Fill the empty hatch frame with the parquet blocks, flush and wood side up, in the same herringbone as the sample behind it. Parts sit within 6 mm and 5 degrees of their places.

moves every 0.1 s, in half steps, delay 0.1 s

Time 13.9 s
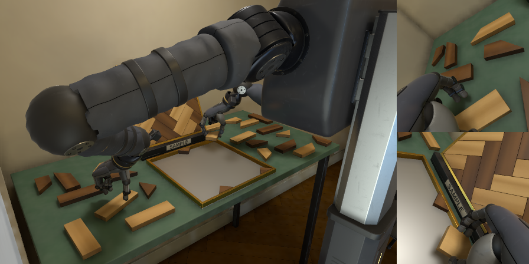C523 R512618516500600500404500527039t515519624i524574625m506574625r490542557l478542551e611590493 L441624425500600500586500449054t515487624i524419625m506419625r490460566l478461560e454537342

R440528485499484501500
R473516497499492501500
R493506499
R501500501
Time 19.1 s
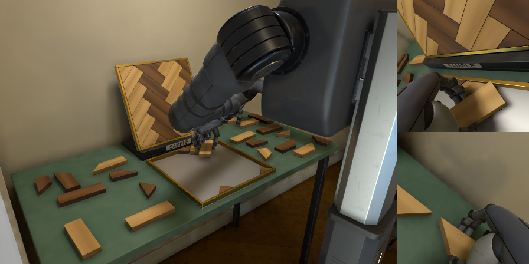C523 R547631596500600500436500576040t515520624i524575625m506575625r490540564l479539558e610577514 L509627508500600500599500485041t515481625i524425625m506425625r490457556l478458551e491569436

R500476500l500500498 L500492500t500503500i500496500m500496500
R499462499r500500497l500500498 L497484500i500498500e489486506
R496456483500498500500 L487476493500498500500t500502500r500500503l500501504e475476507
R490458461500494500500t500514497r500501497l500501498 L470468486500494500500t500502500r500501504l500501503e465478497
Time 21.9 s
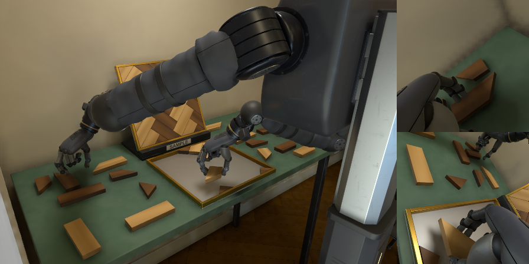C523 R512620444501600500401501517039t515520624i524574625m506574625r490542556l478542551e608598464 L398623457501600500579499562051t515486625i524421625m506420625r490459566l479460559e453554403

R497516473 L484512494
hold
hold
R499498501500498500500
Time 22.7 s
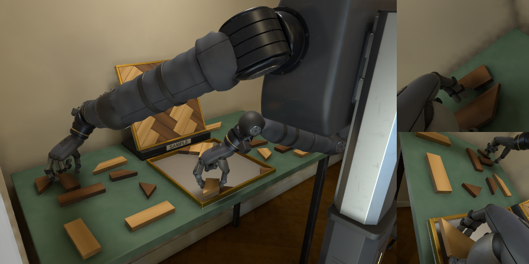C523 R511624436500600500401500513039t515520624i524574625m506574625r490542556l478542551e607599460 L392626454500600500577500564051t515486625i524421625m506420625r490459566l479460559e454554405

R501514499 L500526500t500488500i500512500m500512500
R500510500 L501520501t500488500i500512500m500512500
R501506499 L501512499t500498500i499500500m500500499
R501504499t501511498i499495499m500495498r500501500 Lt501491498i499501499m500501498r500500498l500500498
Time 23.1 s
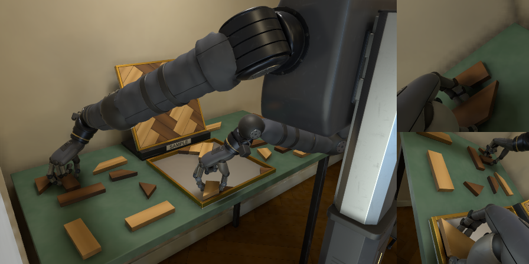C523 R511626436500600500401500513039t515520624i524574625m506574625r490542556l478542551e608599460 L392630454500600500576500565040t515482625i524426626m506426626r490459566l479460559e456556408

Rt500504500i500498500m500498500 Lt501485497i499504499m500503498r500500497
Rt500499500i500501500m500501500r500499500 Lt501486497i500506499m500505499r500500497l501500497
Rt500498500i500502500m500502500r500499500 L500496500t501485497i499508499m499508499r500500497
Rt500497500i500503500m500503500 L500490500t501486497r500500497l501500498
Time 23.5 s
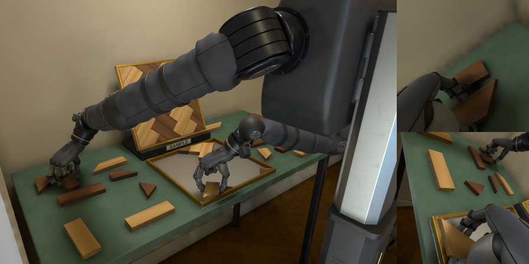C523 R511627436500600500401500513041t515519624i524574626m506575625r490543556l478542551e608599460 L392631454500600500576500565040t515480624i524425625m507425625r490459564l479460557e456556408

R500494500t500496500i500504500m500504500 L499476501r500500497l500500498
R501486501r500500503l500498504 L499464501500502500500r500500497l500500498
R506478508r500499504l500499503 L500456500500510500500
R515474519499498501500m500501500r500499507l501498505 L504456498500520500500m500507498r500499497l500499498
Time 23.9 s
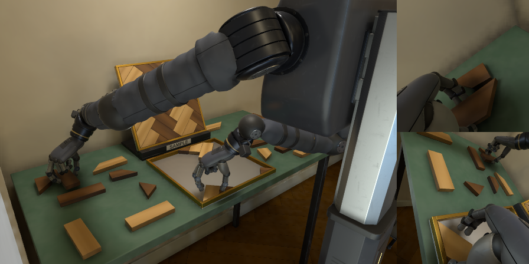C523 R511626436500600500401500513049t515515624i524578625m506578625r490542556l478542551e608599460 L392628454500600500576500565039t515480624i523426626m506426625r490460560l479460555e454555406

R525472532497496500500l501500503 L517458496500540500500
R533474541497494500500r500500504l500500503 L536462490500556500500
R542476549497492500500l500500502 L569476482500564500500t500485497r499499499l500499499
R548478555497492500500r500500502 L599492475501564499500
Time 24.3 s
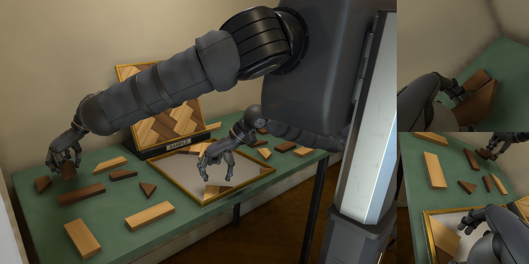C523 R515620442500600498401500510051t515514624i524579625m506580625r490541564l478540557e612598465 L396618453499600500591501542039t515480624i523426626m506426625r490459557l479459552e450552391

R549486562494492500500e552482567 L619500474500564497500
R551496566494492500500l501500501 L624500475499566499500r500499499
R552500567496490499500 L626500478500568500500
R554500566496490499500 L628500479501568499500e507472428
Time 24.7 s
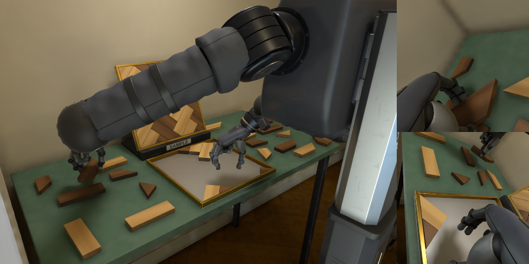C523 R526617455499600495400500504051t515514624i524579625m506580625r490540566l478540559e623594478 L419617448499600499600501495039t515480624i523426626m506426625r490458556l478458552e449550368

R554500566494492500500l500499501 L628500482500568497500e506472443
R554502566494492500500 L627500484500568497500
R552502567496490499500 L627502489500568497500
R552500567496490499500 L627502492501566499500
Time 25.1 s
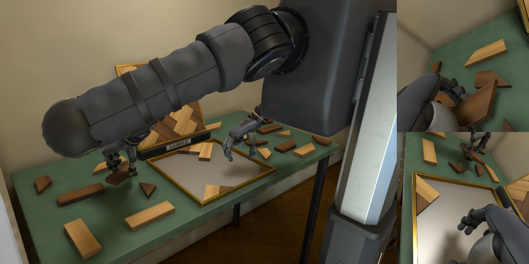C523 R537617469500600492400500497051t515514624i524579625m506580625r490540566l479539560e638584492 L446617443499600500585500448039t515480624i523426626m506426625r490457556l478458551e451545355

R551502566496492499500 L626500496500566500500
R551506566496492499500 L627500498500568500500
R554508566494490500500 L626500502500568497500
R554510566494490500500 L626500508500566497500e497514521
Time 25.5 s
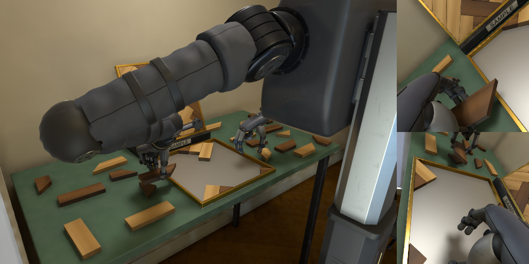C523 R547617481501599489400500491051t515514624i524579625m506580625r490540566l479539560e650569504 L469617442499600500556500417039t515480624i523426626m506426625r490457556l478458551e452545350

R552516567496492499500 L624500513500566500500e493522540
R551524566496492499500 L625502518500566500500e494532554
R546526559496492499500 L624512525500552497500e504552569
R539524549496494499500 L620526529500534497500e519572580
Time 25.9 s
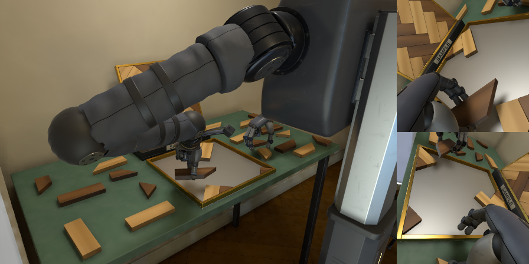C523 R560621497502599485401500484051t515514624i524579625m506580625r490540566l479539560e658552511 L500617444499600500503500400039t515480624i523426626m506426625r490457556l478458551e452550358

R528522537497496500500 L594532524500518500500e525570567
R522518526497496500500 L562528516e524552544
R512510514 L530516509
R504504504
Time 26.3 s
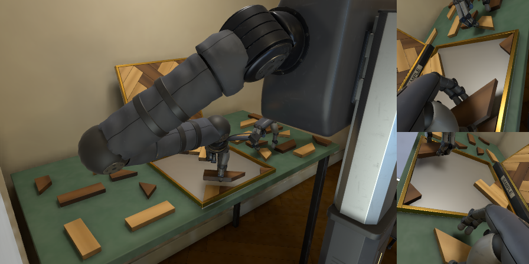C523 R566625505503599483402500480051t515514624i524579625m506580625r490540566l479539560e660547513 L519622449499600500486500401039t515480624i523426626m506426625r490457556l478458551e456563372

hold
L497500500
hold
hold
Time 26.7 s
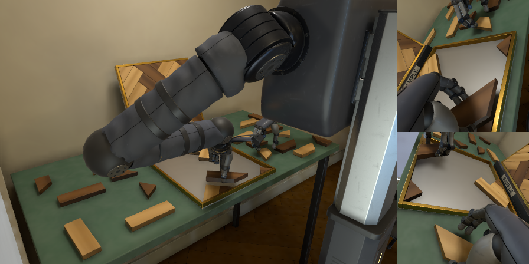C523 R567626506503598483402500480051t515514624i524579625m506580625r490540566l479539560e660546513 L521624450500600500487500401039t515480624i523426626m506426625r490457556l478458551e457565373

R500512497 L500506500
R500522497500498500500t500504500i500496500m500496500 L500514497
R500526497t500512500i500488500m500488500 L501516499
R500522500t500512500i500488500m500488500 L501512499
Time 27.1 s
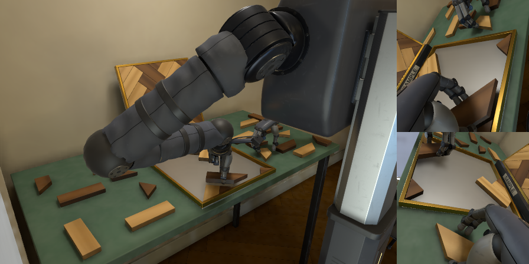C523 R567628505503598483402500479049t515514624i524578626m506579625r490540566l479539560e660548512 L521625450500600500487500401039t515480624i523426626m506426625r490457556l478458551e457565372

Rt500502500i500499500m500499500
Rt501509498i499498499m500499498r500500498l500501498 L500502497t500489498i500506499m500505498
R501504499t501515497i499496499m500497498r500500497l501500497 Lt500496500i500502500m500502500
R500502500t501515497i499494498m500495498r500500497l501501497 L500500500t500501500i500499500m500499500
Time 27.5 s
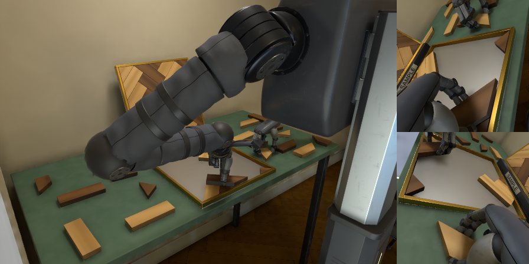C523 R567631505503598483402500479041t515518625i524574626m506574626r490540566l478539559e659550511 L521627449500600500487500401039t515480624i523426626m506426625r490457556l478458551e458566372

R500496500t501515497i499491498m500492498r500500497l501501497 Lt500502500i500498500m500498500
R500490500r500500497 Lt500503500i500497500m500497500
R500476500r500500497l500500498 L500494500t500504500i500496500m500496500
R497466500r500500497l500500498 L497486500r500500503l500501502
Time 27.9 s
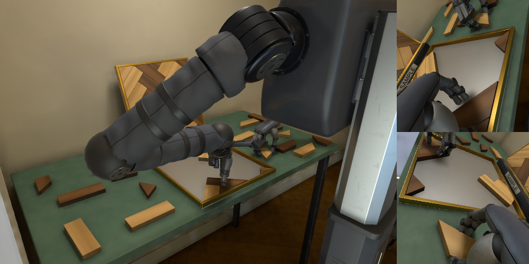C523 R567630505504598483402500479039t515519624i524574625m507574625r490540561l479540555e659550512 L521627449500600500487500401044t515483624i523424626m506424625r490457556l478458551e458566372

R487466499500502500500 L483472504500496500500r500501504l501502506
R477470498500504500500i499492499r500501497l500501498 L461462507500492500500r500502507
R467472491500508500500 L424462512500484500500r500501504l500500502
R460474482500510500500 L392468517500478500500r500499503l500500502
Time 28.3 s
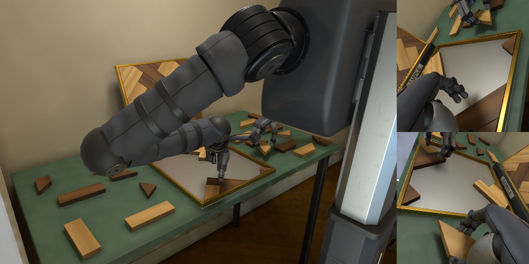C523 R565624505503598483402500480039t515519624i524573625m507574625r490541558l479540553e659547513 L517622450500600500490500401051t515486625i523421626m506420626r490459561l479460556e456562371

R448474468500512500500r500501499l500501499 L378480521500474500500r500500502e472438469
R442476457500514500500 L375492521500474500500r500501503l501501503
R450482445500516500500 L375500521500474500500l500500501
R463492434500516500500r499501499 L376500519500474500500l500500501
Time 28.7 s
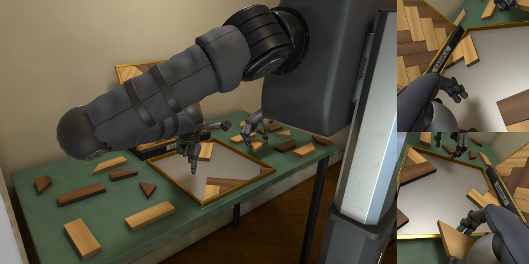C523 R556619500502598482401500487039t515519624i524574626m507574625r490542557l478542552e655555512 L496617454500600500505500400051t515486625i523421626m506420626r490459564l479461558e450550365

R476498426500516500500 L378500521500474500500
R481504423500516500500 L376500522500474500500
R491512421500516500500 L376506522500474500500
R500518421500516500500 L376514522501474501500e492490514
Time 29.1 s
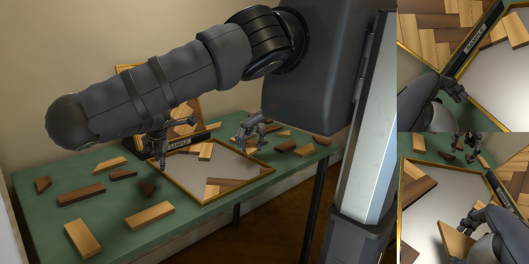C523 R548618484500598482400500501039t515519624i524574626m507574625r489543556l478542551e651567505 L466617459501600500526499403051t515486625i523421626m506420626r490460566l478461559e448545362

R504520433500514500500 L378528521501476501500
R505520447501510501500 L383536517499476501500
R504518460501506501500 L410534515499482501500
R503516470500504500500 L445526509501488501500
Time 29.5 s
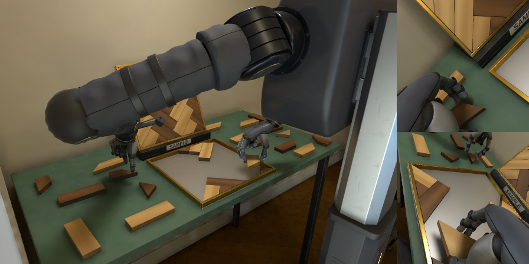C523 R548621471498598482401500510039t515519624i524573626m507574625r489543556l478542551e652576492 L443621463501600500541500409051t515486625i523421626m506420626r490460566l478461560e447544367

R501510484 L476514505
L494506500
hold
R501498501500502500500
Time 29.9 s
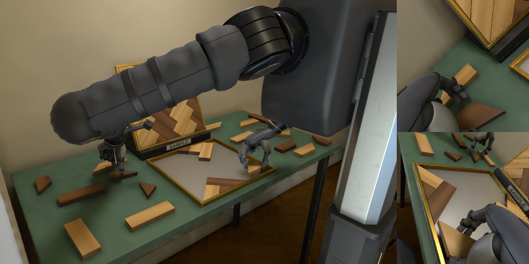C523 R548624466498598483401500513039t515519624i524573626m507574625r489543556l478542551e652578488 L433626465500600500548500412051t515486625i523421626m506420626r490460566l478461560e447546369

hold
R500500500
hold
R499506499 L500510500
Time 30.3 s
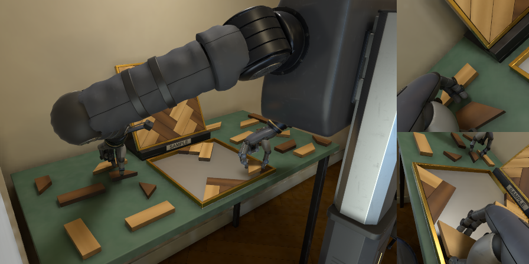C523 R548624466497598483401500514039t515519624i524573626m507574625r489543556l478542551e653578487 L433626465500600500548500412051t515486625i523421626m506420626r490460566l478461560e447546369

R499512499 L499522499t500496500i500504500m500505500
R499512499 L501526499t500488500i500512500m500512500
R500510500 L501522499t500488500i500512500m500512500
R501506499 L500512500t501498499i500501499m500500499
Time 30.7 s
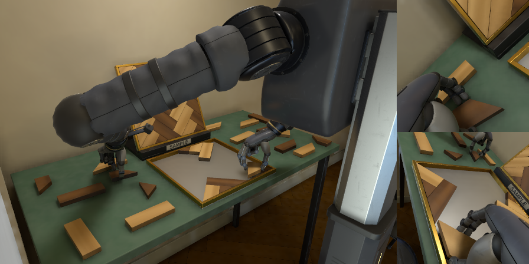C523 R548626466497598483401500513039t515519624i524573626m507574625r489543556l478542551e652578487 L433630465500600500548500412041t515482625i523426626m506426626r490460566l478461560e448548370

R503502497t501512498i499494499m499495499 L501508499t501491498i500501499m500501498r500500498l500500498
R501500499t500504500i500498500m500498500 Lt502485497i499503499m500504498r500500497l501500497
R500502500t500499500i500501500m500501500 Li499505499r500500497
Rt500498500i500502500m500502500 L500496500t502485497i499508498m500508498r500500497l501499497
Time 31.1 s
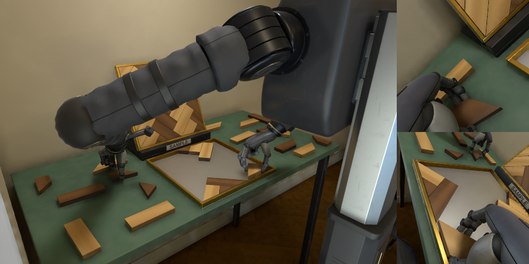C523 R548626465497598483401500513040t515519624i524574626m506574625r489543556l478542551e653578486 L433631465500600500548500412040t515481624i524426625m506426625r490460564l479461558e448549370

R500498500t500497500i500503500m500503500 L500490500r500500497
R500492500t500496500i500504500m500504500 L499476501r500500497l500500498
R500484503i500504500r500500503l501498503 L501464501t501486497r500500497l500500498
R502474515m500502500r500499504l500499503 L516460501500502500500
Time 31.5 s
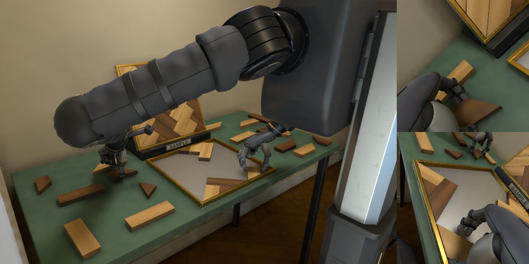C523 R548626465497598483401500513047t515515625i524577626m506577625r489543556l478542551e653578486 L433629465500600500548500412039t515481624i523426625m506427625r490460560l479460555e448548370

R504464537501500499500r500498507l500498505 L537460504500506500500i500507499r500499497l500499498e493480493
R509462573504500498500r500499504l500499503 L567460510500510500500
R514470603504498498500r500501503l500500503 L595464515499514499500
R515482617503498500500r500500502l501500502 L612476517499516499500r499499499l500499499
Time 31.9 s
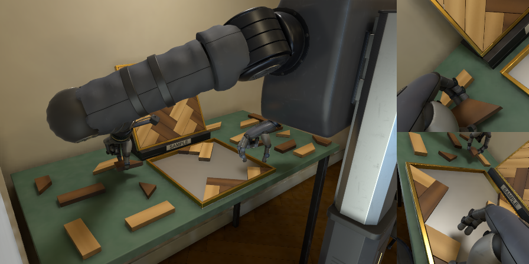C523 R549619474498599484401500513051t515513625i524580626m506579625r490541563l478540556e653574494 L440620465500600500545501411039t515481624i524426625m506427625r490459557l478459552e447544368

R515492620504500501500r500500502 L618488516500518500500
R515498620506502500500l501500501 L619496515500518500500
R515500617506500500500r500499501l500500501 L618500514500518500500r500498499
R515500617506500500500 L618500514500518500500e509528541
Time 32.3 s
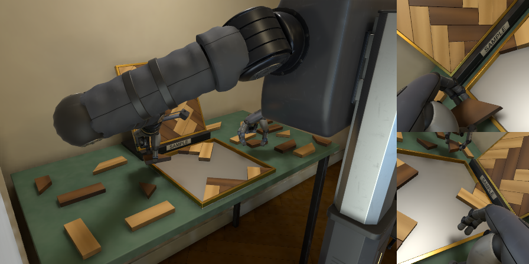C523 R553617499498599487401500513051t515513624i524580626m506579625r490541565l479540558e657559507 L465617469500600500533500406039t515481624i524426625m506427625r490458556l478458551e448548371

R513500618506502500500r500499501 L617500515499518499500
R513500618504506498500 L618500516499518499500
R515500617504514498500 L618502514499518499500
R516500615506528500500 L617500515500518500500
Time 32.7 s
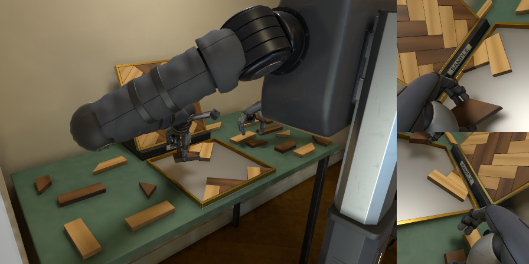C523 R556617524499600491401500515051t515513624i524580626m506579625r490540566l478540559e656550514 L490617472500600500520500402039t515481624i524426625m506427625r490457556l478458551e451556381

R516500615506540500500 L617498515501520499500e531538567
R515500617506546497500 L618500514501520499500e537538569
R515502617506548497500 L617500515500518500500e544538573
R515508617506548497500 L617502515500518500500e552540573
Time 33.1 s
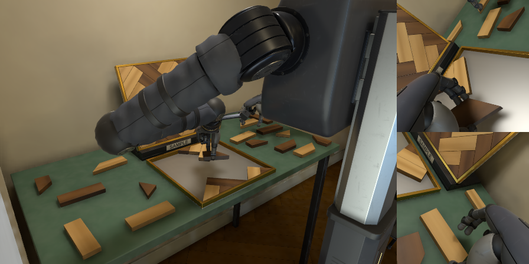C523 R559617550498600495408500540051t515513624i524580626m506579625r490540566l478540559e655550515 L515617475500600500506500400039t515481624i524426625m506427625r490457556l478458551e458564394

R515514617506546497500 L617506515500518500500e560538571
R512526617506546497500 L615518514500516500500e565538565
R512536611506546497500 L605526513500516500500e566534555
R508538583503534497500 L580528508500512500500e552526537
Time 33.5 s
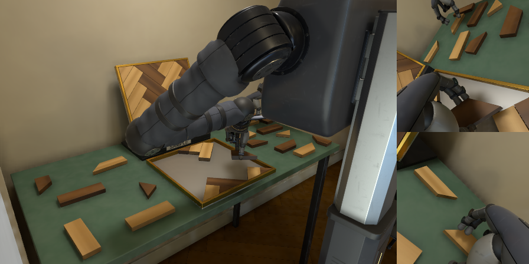C523 R562619572498600498424500565051t515513624i524580626m506579625r490540566l478540559e647557517 L537618477500600500495500400039t515481624i524426625m506427625r490457556l478458551e470573410

R505528551503522497500 L548522507501508499500
R502516521 L523514502
hold
R499500499 L501500499t500485497
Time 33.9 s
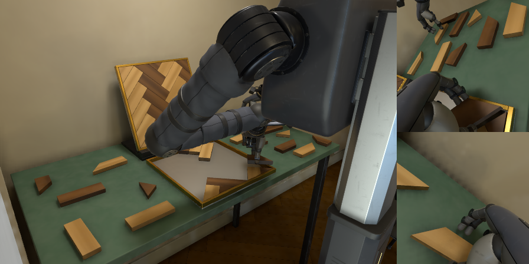C523 R564626588500600499441501580051t515513624i524580626m506579625r490540566l478540559e639563518 L552624479500600500487500401039t515481624i524426625m506427625r490457556l478458551e478577415

R499500499
R500502500
R499512501 L500506500500502500500
R499522501t500505500i500495500m500495500 L497512500
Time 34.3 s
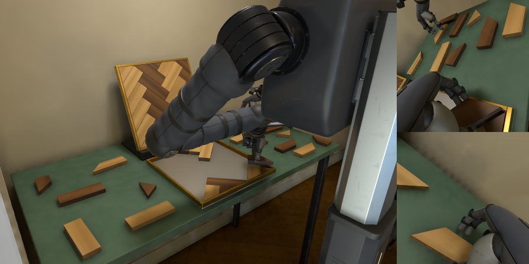C523 R564626588500600500440500580051t515513624i524580626m506579625r490540566l478540559e639563518 L553624479500600500487500401039t515481624i524426625m506427625r490457556l478458551e478577415

R500524500t500512500i500488500m500488500 L497514500
R500520500t500512500i500488500m500489500 L499512499
R500514500t501502499i500499499m500499499 L503506497
Rt501508498i499499499m500499498r500501498l501500499 Lt501489499i499506500m500505499
